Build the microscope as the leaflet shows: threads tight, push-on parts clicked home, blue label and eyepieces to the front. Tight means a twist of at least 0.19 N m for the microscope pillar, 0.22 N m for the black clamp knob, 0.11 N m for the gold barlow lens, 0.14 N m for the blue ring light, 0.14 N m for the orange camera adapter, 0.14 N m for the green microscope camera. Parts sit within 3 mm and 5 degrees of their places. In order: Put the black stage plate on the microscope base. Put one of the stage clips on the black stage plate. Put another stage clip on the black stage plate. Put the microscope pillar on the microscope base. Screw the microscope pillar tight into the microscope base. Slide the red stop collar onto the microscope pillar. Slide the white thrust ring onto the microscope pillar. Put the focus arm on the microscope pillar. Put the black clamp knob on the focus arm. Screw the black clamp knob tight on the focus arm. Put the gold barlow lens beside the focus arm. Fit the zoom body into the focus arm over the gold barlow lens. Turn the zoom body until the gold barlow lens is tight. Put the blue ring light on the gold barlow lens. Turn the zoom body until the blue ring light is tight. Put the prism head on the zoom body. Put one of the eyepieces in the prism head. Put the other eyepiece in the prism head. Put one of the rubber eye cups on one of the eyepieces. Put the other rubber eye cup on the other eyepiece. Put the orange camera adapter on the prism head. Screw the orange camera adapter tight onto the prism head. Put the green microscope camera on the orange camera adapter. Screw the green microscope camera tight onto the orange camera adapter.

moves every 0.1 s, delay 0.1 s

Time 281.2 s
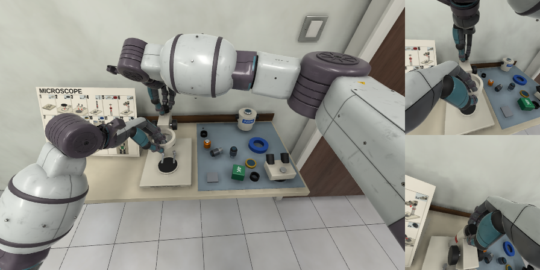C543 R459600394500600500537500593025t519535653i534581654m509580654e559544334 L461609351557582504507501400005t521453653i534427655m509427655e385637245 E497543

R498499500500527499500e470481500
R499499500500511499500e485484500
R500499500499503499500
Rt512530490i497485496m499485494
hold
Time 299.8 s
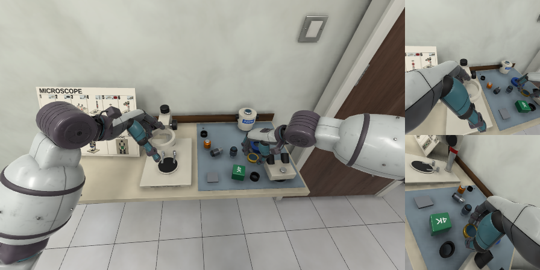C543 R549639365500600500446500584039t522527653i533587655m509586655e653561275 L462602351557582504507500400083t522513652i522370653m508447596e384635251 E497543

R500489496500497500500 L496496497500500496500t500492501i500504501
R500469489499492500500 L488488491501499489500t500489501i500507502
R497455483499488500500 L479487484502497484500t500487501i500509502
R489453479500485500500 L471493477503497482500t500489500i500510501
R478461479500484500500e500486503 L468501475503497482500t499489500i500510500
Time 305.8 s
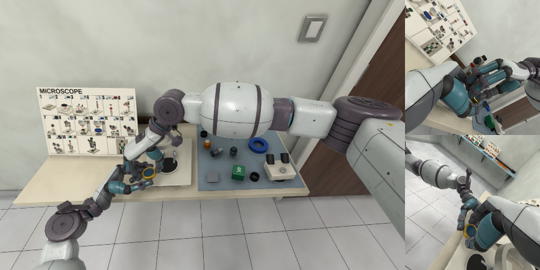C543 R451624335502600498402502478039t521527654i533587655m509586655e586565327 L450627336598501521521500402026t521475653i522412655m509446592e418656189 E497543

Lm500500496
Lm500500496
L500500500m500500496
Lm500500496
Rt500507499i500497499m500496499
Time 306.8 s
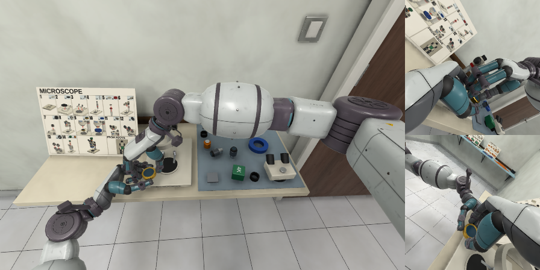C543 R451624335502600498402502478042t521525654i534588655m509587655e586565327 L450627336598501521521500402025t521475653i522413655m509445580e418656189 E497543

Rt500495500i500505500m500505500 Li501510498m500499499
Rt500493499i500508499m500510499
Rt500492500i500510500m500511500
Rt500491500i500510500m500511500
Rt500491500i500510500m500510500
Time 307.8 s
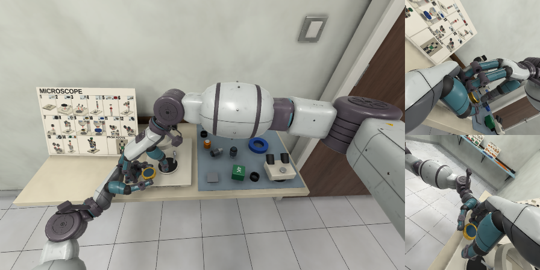C543 R451624335502600498402502478094t521501654i534616655m509616655e586565327 L450627336598501521521500402026t521475653i522413655m509444579e418656189 E497543

Rt500496500m500504500
Rm500499500
R500499500
hold
R501491500
R502478499
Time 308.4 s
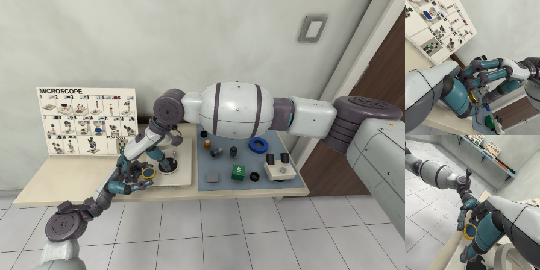C543 R451623335502600499402502478106t521495654i534621655m509622655e586565327 L450627336598501521521500402026t521475653i522413655m509444579e418656189 E497543

R513474496500503500500
R532484490500506500500e535487490
R547493487500508500500e550491482
R553498487500509500500e554495477
R553500492500510500500e554497473
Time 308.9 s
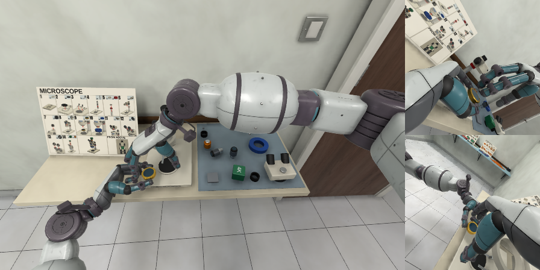C543 R463615332502600499401502486106t521495654i534621655m509622655e599560323 L450628336598501521521500402026t521475653i522413655m509444579e418656189 E497543

R552500501500510500500e550496471
R551500511500510500500e546495470
R549501519500510500500e540495471
R547500527500510500500e533494474
R543500532499510500500
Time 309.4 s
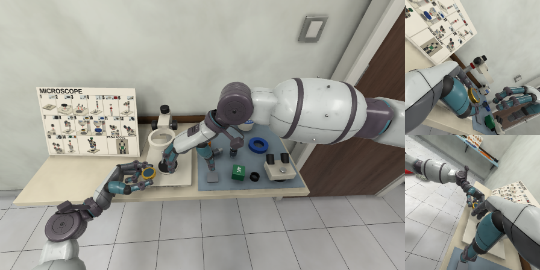C543 R491614334501600499400501505106t521495654i534621655m509622655e626558307 L450627336598501521521500402026t521475653i522413655m509444579e418656189 E497543

R541500535499509500500
R540500536500509499500
R538500537501509499500
R537500539501510500500e512495488
R535499541500510500500e509493492
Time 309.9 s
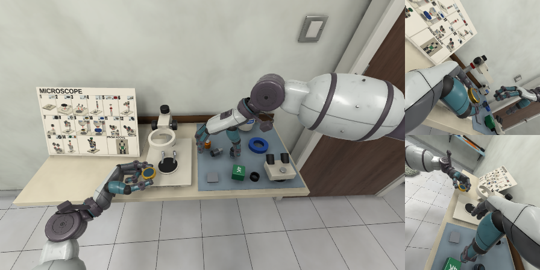C543 R513614353501600499403501522106t521495654i534621655m509622655e637556297 L450627336598501521521500402026t521475653i522413655m509444579e418656189 E497543

R532499542501509500500
R529500544501509500500
R527500546501510500500
R525500547501510499500e494497507
R523500548501509499500
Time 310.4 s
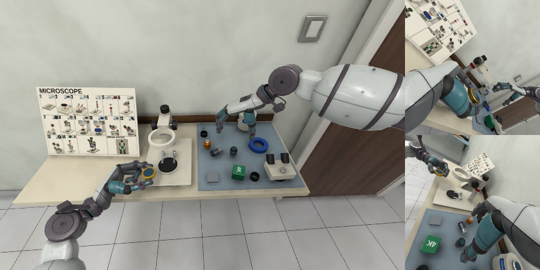C543 R530614376500600499408500540106t521495654i534621655m509621655e639555295 L450627336598501521521500402026t521475653i522413655m509444579e418656189 E497543

R522499549501509500500
R522500548501509500500
R521499548501510500500e486498514
R521500549501510499500e483498516
R521499549502509499500e482499516
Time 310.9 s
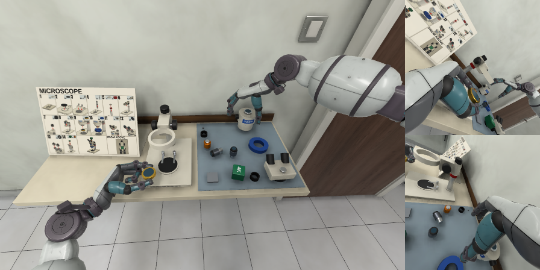C543 R542614402500600498416501555106t521495654i534621655m509621655e633555301 L450627336598501521521500402026t521475653i522413655m509444579e418656189 E497543

R521500549502509500500e481499516
R518506541501508500500
R512518528501506499500
R506520516
R502512507
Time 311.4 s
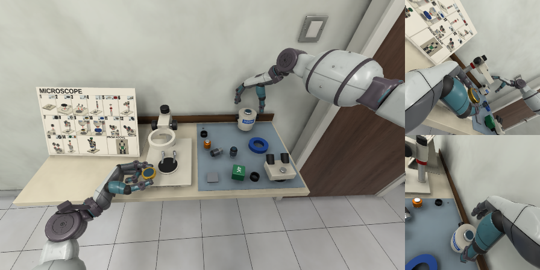C543 R553617425499600499426500567106t521495654i534621655m509621655e623556310 L450627336598501521521500402026t521475653i522413655m509444579e418656189 E497543

hold
hold
hold
Rm499501499
hold
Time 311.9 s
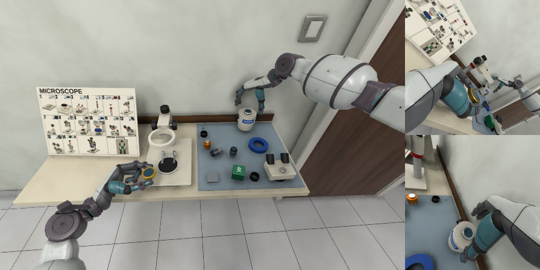C543 R553620427500600500426500567105t521495654i534621655m510620655e622558310 L450627336598501521521500402026t521475653i522413655m509444579e418656189 E497543

R499506501m498502499
R499516501500501500500
R499525501m498503500
R500527501
R500521502e495505503
R500514502
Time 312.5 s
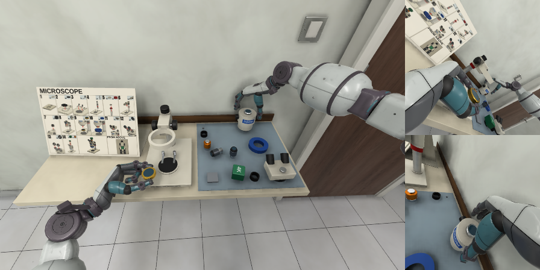C543 R553628427500600501426499567106t521495654i534621655m509622654e621562310 L450627336598501521521500402026t521475653i522413655m509444579e418656189 E497543

R499507501
R500506501
hold
hold
Rm498500500
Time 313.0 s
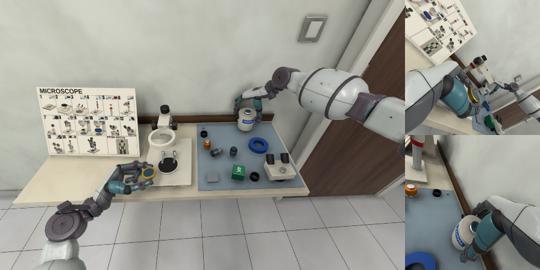C543 R553632427500600502426499567106t521495654i534621655m509622655e621563310 L450627336598501521521500402026t521475653i522413655m509444579e418656189 E497543

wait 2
Rt500502500i500497500m500497500
Rt500503500i500496500m500495500
Ri500496500m500495500
Rt500503500i500496500m500495500
Ri500496500m500495500
Rt500502500i500496500m500495500 Lt502490498
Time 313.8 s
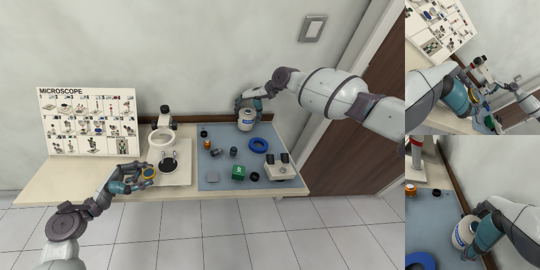C543 R553632427500600501426499567095t521499654i534615655m510615655e621563310 L450627336598501521521500402026t521475653i522413655m509444579e418656189 E497543

Rt500502500i500496500m500495500
Ri500496500m500495500
Rt500502500i500496500m500495500
Ri500496500m500495500
Rt500502500i500496500m499500500
R500500500i500496500
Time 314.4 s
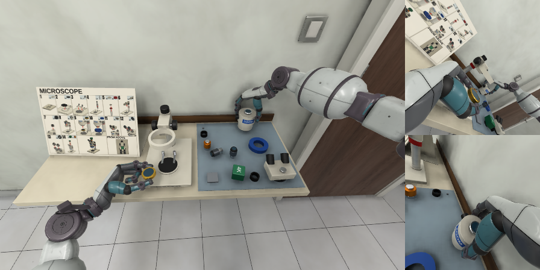C543 R553632427500600500426500568084t521503654i534608655m509607655e621563310 L450627336598501521521500402026t522475653i522413655m509444579e418656189 E497543

Ri500501500m500501500
Rt500499500
Rt500509500i499494500m500494499
Rt501523500i499487500m500488498
R500499500t502533498i499482499m500483497
hold
R500496500t502533497i499482498m499483497
R500493499
R500486500
R499478500m500484497
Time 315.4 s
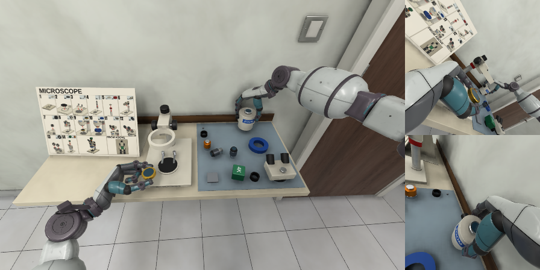C543 R553631427500600500426500568079t522506654i534606654m509605654e621563310 L450627336598501521521500402026t522475653i522413655m509444579e418655189 E497543

R499472499
R499473499
R500479500
R500489500499500500500
R500495500
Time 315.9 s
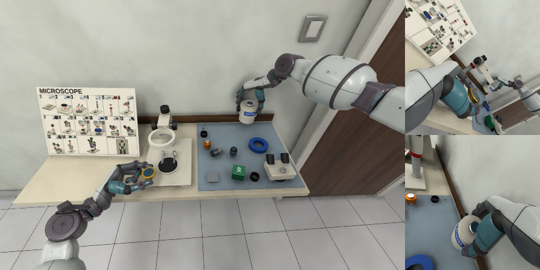C543 R553620427500600500426500568079t522506654i534605654m509605654e622558310 L450627336598501521521500402026t522475653i522413655m509444579e418656189 E497543

hold
hold
Lt500490499
hold
hold
R489483485e510489494
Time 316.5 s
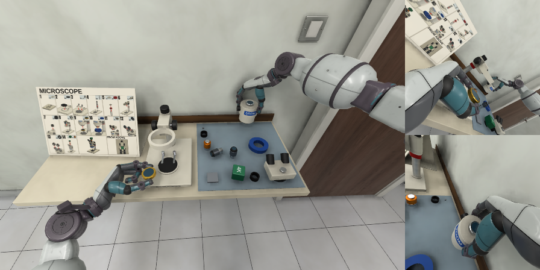C543 R553620427500600500426500568079t522506654i534605654m509605654e622558310 L450627336598501521521500402026t521475653i522413655m509444579e418656189 E497543

R479468471e518482489
R474459464e519481487
R475461464500499500500e516484488
R475462466e512482492
R475464466e510482493
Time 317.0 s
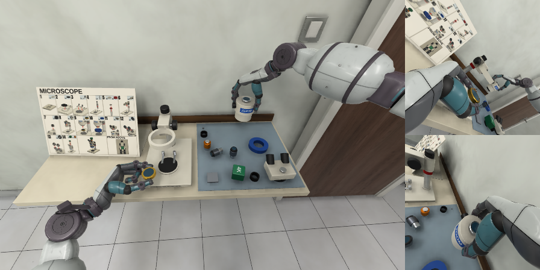C543 R543606414500600501426500568079t521506654i534605654m509605654e629551306 L450627336598501521521500402026t521475653i522413655m509444579e418656189 E497543

R474464465e508484494
R472464465500499501500e505486496
R469469464e503486498
R466473464499499500500e498486502
R462480465e495489505
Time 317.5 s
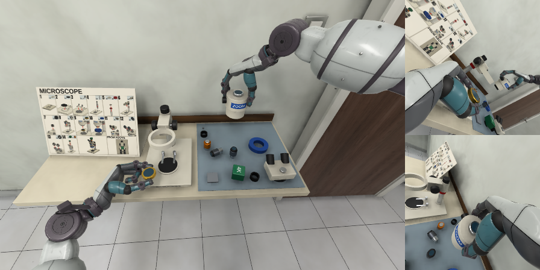C543 R529588395500600501426499567079t521506654i534605654m509605654e633542302 L450627336598501521521500402026t521475653i522413655m509444579e418656189 E497543

R459483466e491491508
R458490467e489495510
R456492468500499500500e486492512
R454498469e482494515
R452496472500499501500e476495518
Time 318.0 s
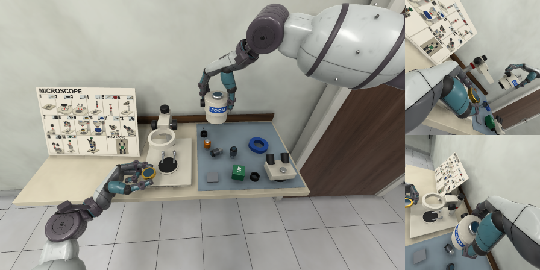C543 R507582377500600501425500566079t521506654i534605654m509605654e628538307 L450627336598501521521500402026t521475653i522413655m509444579e418656189 E497543

R451498475e473498520
R450498478500499500500e468497522
R448498483500499500500e461496524
R446497489e457495524
R447501493e455498523
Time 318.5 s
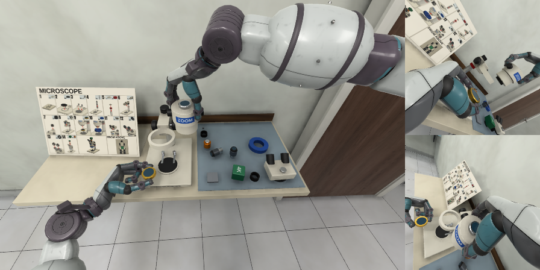C543 R480581364500600501424500565079t521506654i534605654m509605654e611536318 L450627336598501521521500402026t521475653i522413655m509444579e418656189 E497543

R451504495500499500500e459499519
R470510498e475503511
R489514499
R501513499
hold
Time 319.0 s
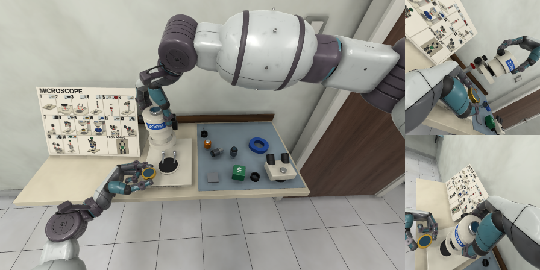C543 R461586362501600500424500564079t522506654i534605654m509605654e595537326 L450628336598500521521500402026t521475653i522413655m509444579e419656189 E497543

R501499500
R499498500
hold
hold
hold
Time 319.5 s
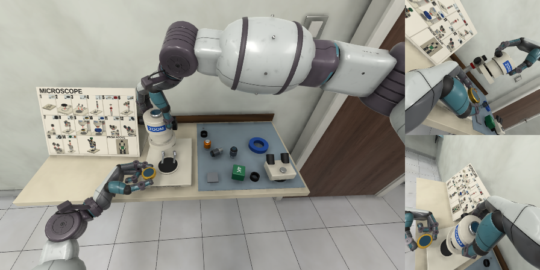C543 R461588362500600501423500564079t522506654i534605654m509605654e595538326 L450627336598501521521500402026t521475653i522413655m509444579e418656189 E497543

hold
hold
R501498499
hold
hold
hold
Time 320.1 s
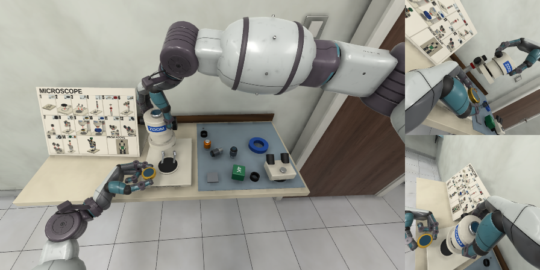C543 R461588362500600501423500564079t522506654i534605654m509605654e595538326 L450627336598501521521500402026t521475653i522413655m509444579e418656189 E497543

R500499499499500501500
R500501499
R500502500499500501500
R500502500
R500501500
R500501499
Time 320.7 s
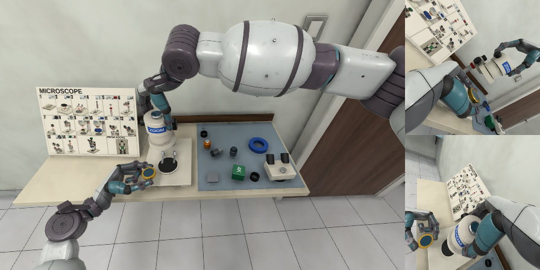C543 R461589362498600499423499564079t522506654i534605654m509605654e596540326 L450627336598501521521500402026t521475653i522413655m509444579e418656189 E497543

R500501499
R501501500
hold
hold
R500497499
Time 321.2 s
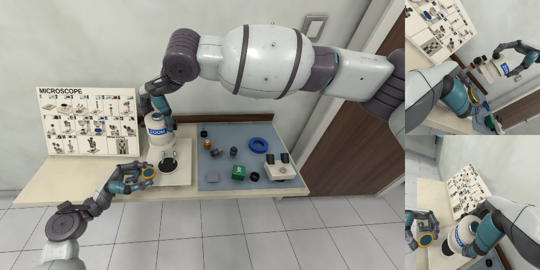C543 R461591362499600499423499564079t522506654i534605654m509605654e596541326 L450627336598501521521500402026t521475653i522413655m509444579e418656189 E497543

hold
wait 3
R500509500
R500519500
R500519499e500509500
R500511500e500504500
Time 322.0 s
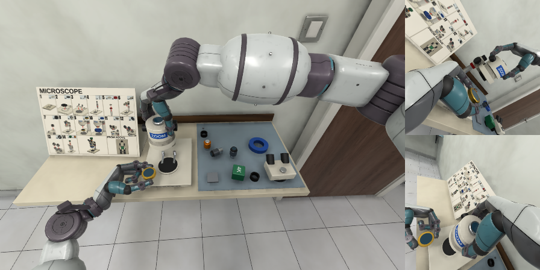C543 R461596362499600499423500564079t522506654i534605654m509605654e596543326 L450627336598501521521500402026t521475653i522413655m509444579e418656189 E497543

R500504499e499502500
R500502499e499501500
hold
Rt501533497i497482499
hold
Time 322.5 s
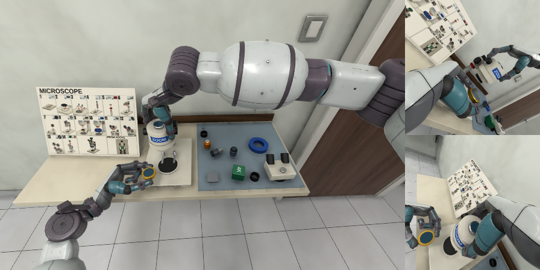C543 R461599362499600499423499564079t522506654i534605654m509605654e596545326 L450627336598501521521500402026t521475653i522413655m509444579e418656189 E497543

hold
L505500513500494500500e505502503
L511500527500487501500e503502506
L514501533500485501500e503502509
L514501532500484501500e503502511
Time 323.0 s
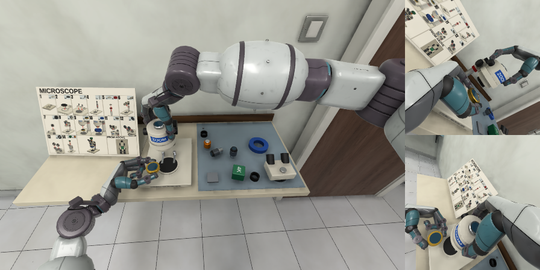C543 R461599362499600499423499564079t522506654i533606655m508605654e596545326 L453628344595501532532500405026t521475653i522413655m509444579e419656190 E497543

L514501532500484501500e509504513
L513499530500485502500e521506516
L511495524500488501500e527506515
L508491517500491501500e524505512
L504492509e514503507
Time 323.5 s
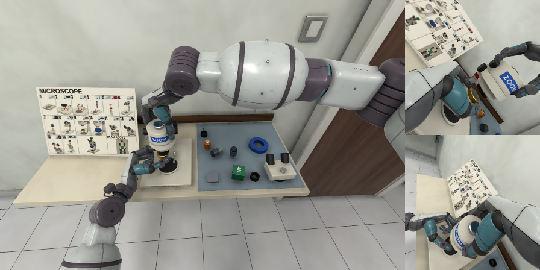C543 R461599362499600499423499564079t521506654i533606655m508605654e596545326 L459627360584503554554501416026t521475653i522413655m509444579e425658198 E497543

Le503501503
L500499500500499500500e499500500
hold
hold
L501500500
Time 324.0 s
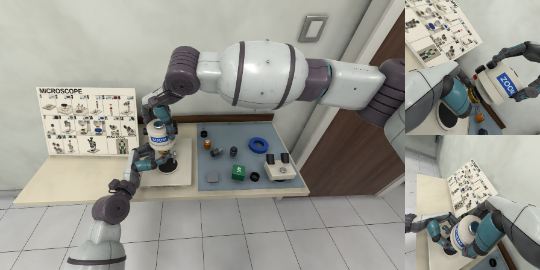C543 R461599362499600499423499564079t521506654i533606655m508605654e596545326 L459625362582503557557501418026t521475653i522413655m509444579e427659200 E497543

hold
Lt502490498
Rt500532497m501485498 L500498500
L501495499499500501500e500500502
L502494499e497500502
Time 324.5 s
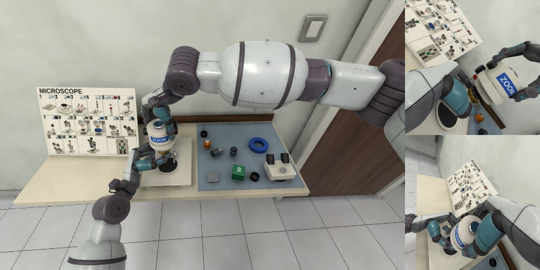C543 R461599362499600499423499564079t521506654i533605655m509605654e596545326 L459625362582504557557501418026t522475653i522413655m509444579e428659200 E497543

L501495500e493499502
L500497500e491499501
L500497500e490498501
L500497500e492499501
Le496499501
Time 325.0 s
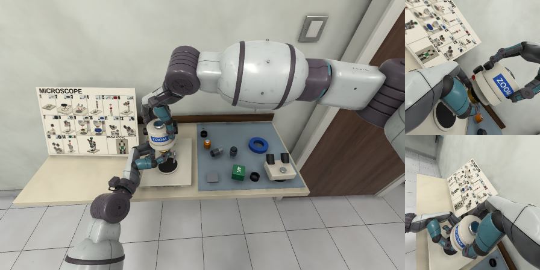C543 R461599362498600499423499564079t520506654i533605655m509605654e596545326 L460623362582505557557501418026t521475653i522413654m509444579e424658201 E497543

hold
hold
hold
R500499500500505500500t502528498i498485499m501486498
R500499500500513500500t502525499i498486499m501488498
